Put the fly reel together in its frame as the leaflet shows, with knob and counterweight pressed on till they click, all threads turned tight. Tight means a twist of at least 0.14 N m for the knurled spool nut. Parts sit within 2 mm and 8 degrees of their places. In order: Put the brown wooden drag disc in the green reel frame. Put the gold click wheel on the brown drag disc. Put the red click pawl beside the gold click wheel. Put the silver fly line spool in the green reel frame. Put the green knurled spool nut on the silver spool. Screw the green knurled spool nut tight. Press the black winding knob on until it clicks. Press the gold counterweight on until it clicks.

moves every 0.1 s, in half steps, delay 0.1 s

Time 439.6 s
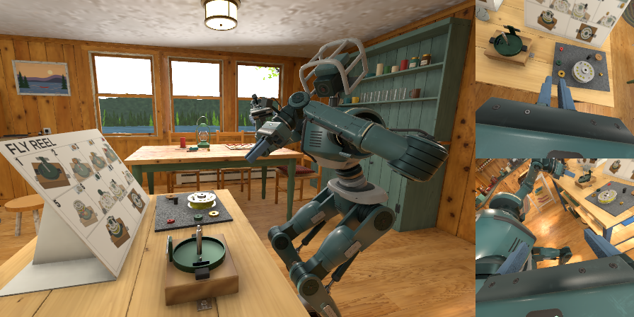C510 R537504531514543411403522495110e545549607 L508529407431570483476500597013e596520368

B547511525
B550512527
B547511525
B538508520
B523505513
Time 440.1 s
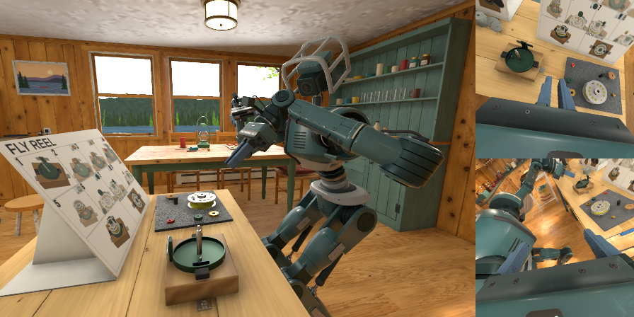C510 R511504514522543412403522487110e513549591 L494529389433571477467500594013e585520358

hold
hold
hold
hold
hold
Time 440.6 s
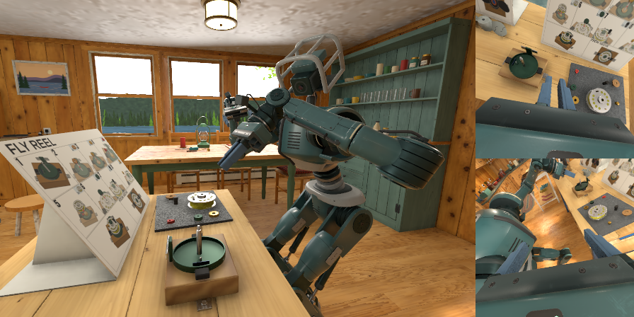C510 R506504511524543413404522484110e506549587 L492529385434571475465500594013e583520356

hold
L487508518500498500540
L473518536500496500500
L458526554500494500500
L450532566498492501500
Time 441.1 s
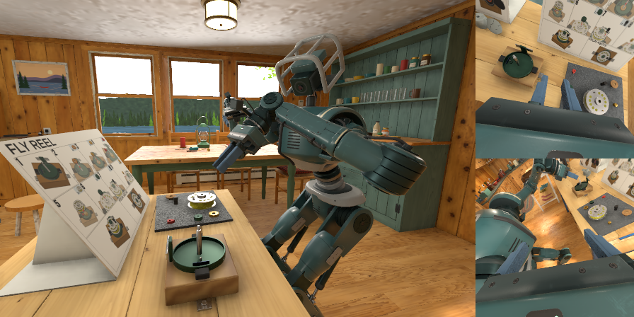C510 R506504510524543413404522484110e506549587 L487532390434571474463500593032e576523357

L444534574498492501500
L443536577501490502500
L441536577501490502500e407506548
L443534577498492501500e416478544
L443534577498492501500e422466544
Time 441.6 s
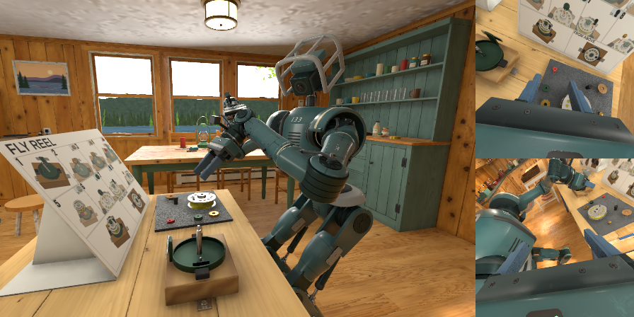C510 R506504510524543413404522484110e506549587 L472541410436570468455500589053e548531368

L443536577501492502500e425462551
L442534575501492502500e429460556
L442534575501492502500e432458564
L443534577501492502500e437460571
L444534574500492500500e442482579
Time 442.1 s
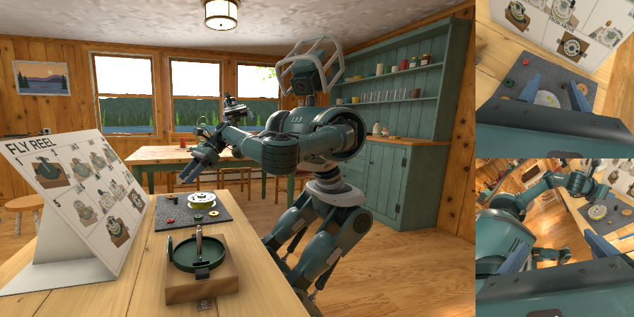C510 R506504510524543413404522484110e506549587 L456551431438569462448500585053e527521383

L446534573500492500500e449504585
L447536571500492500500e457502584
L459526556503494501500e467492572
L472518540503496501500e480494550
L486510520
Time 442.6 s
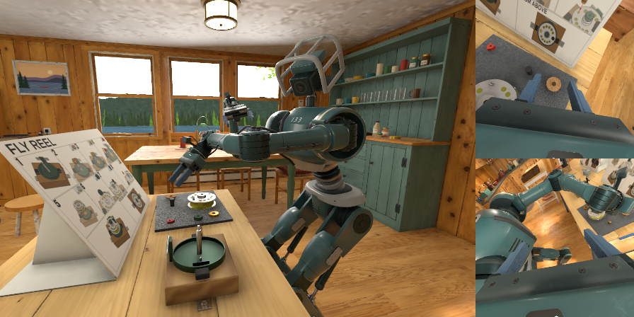C510 R506504511524543413404522484110e505549587 L443559448441568457442500581053e513518405

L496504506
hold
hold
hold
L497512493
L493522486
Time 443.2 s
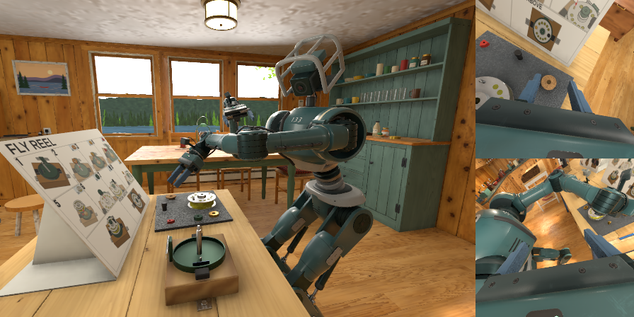C510 R506504510524543413404522484110e505549587 L441560450441568457442500581053e512518408

L491530482
L491532482
L495530487
L498524494
L499514498
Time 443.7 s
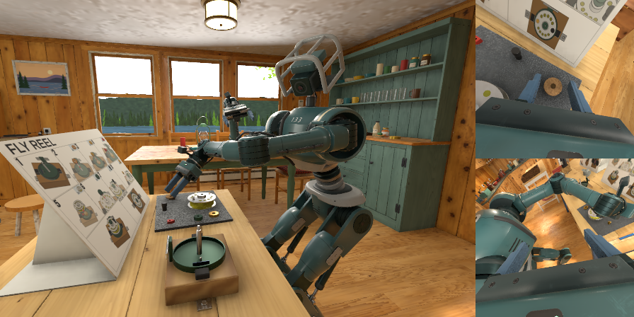C510 R506504510524543413404522484110e505549587 L440568446441568457442500581053e513522407

hold
hold
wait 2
L500500500500500500460
L500500500500500500460
L500500500500500500460
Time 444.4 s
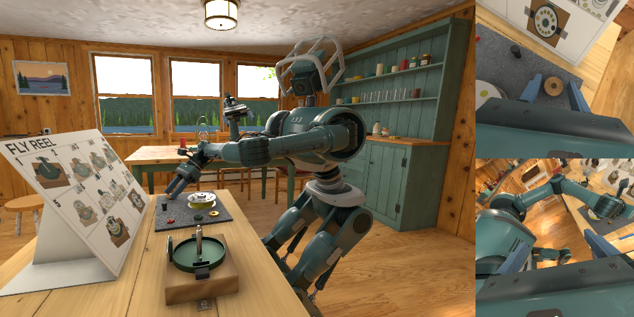C510 R506504510524543413404522484110e505549587 L440569446441568457442500581046e513523406

L500500500500500500460
L500500500500500500490
L500500500500500500490
L500500500500500500490
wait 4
L500476500
L503452497
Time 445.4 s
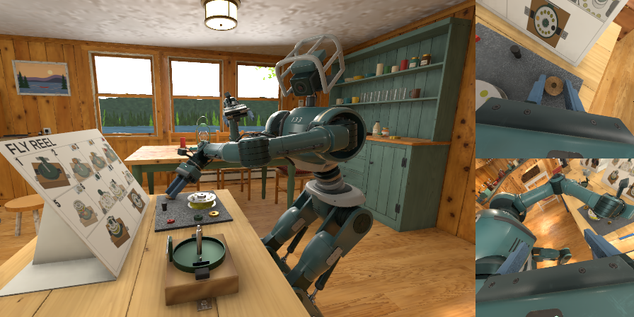C510 R506504510524543413404522484110e505549587 L440569446441568457442500581035e513523406

L511436477500498500500
L520434452500496500500
L530452427500496500500
L537476411500494500500
L541488404500492500500
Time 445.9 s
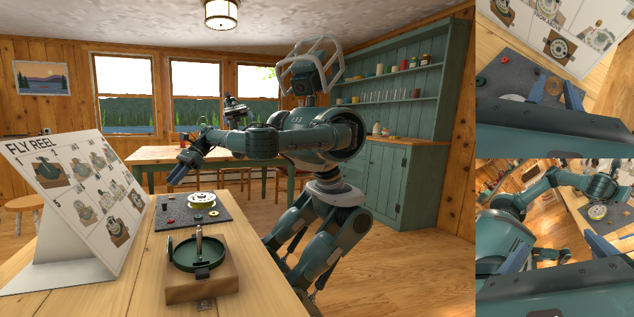C510 R506504511524543413404522484110e505549587 L445554434441568456440499580035e517516397

L540490402500492500500
L541492404500492500500
L541492404500492500500e561488435
L542492406499492498500
L542490406499492498500
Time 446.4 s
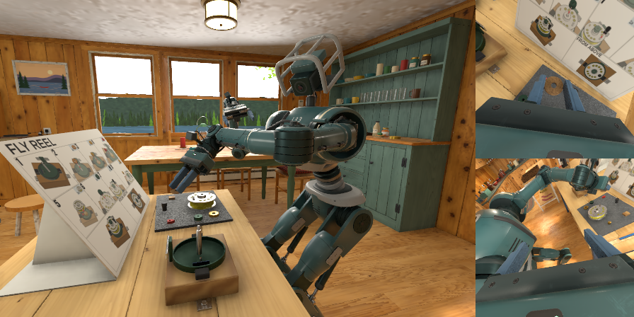C510 R506504510524543413404522484110e506549587 L455552410444568453435499576035e533514376

L541490404500494500500
L541490404500494500500
L541492404500492500500
L541492404500492500500
L541490404500492500500
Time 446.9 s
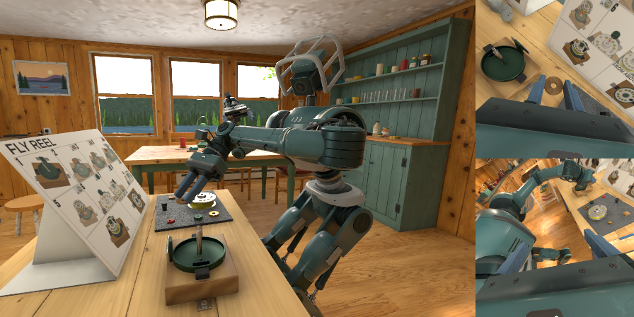C510 R506504510524543413404522484110e506549587 L468549381448568449429499571035e553513362

L542490406498492501500e576494474
L540492406498494501500e573494479
L537492411500494500500e568496488
L531492429500494500500
L522494451
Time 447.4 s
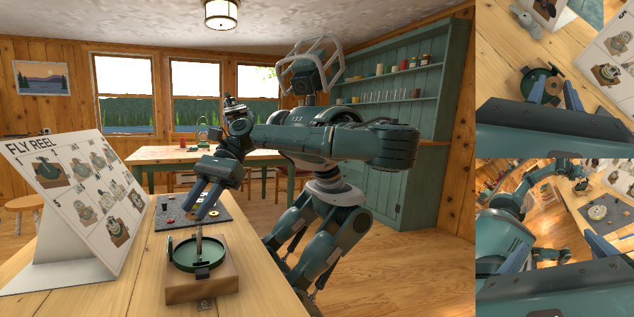C510 R506504510524543413404522484110e506549587 L479546356451568445425499566035e573512356

L512498474500498500500
hold
hold
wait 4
L502506499
L503512497
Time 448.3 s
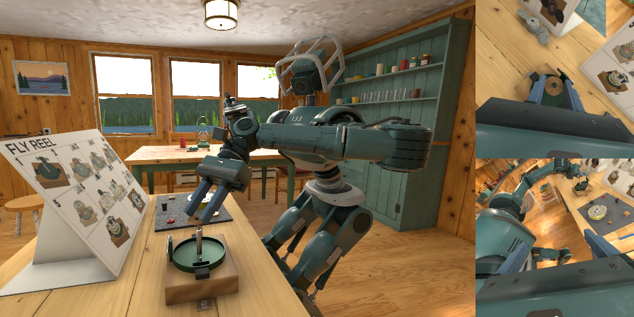C510 R506504510524543413404522484110e506549587 L481546351452568445424499565035e578512356

L503520497
L502524499
L501524502
L500522500
L500516500
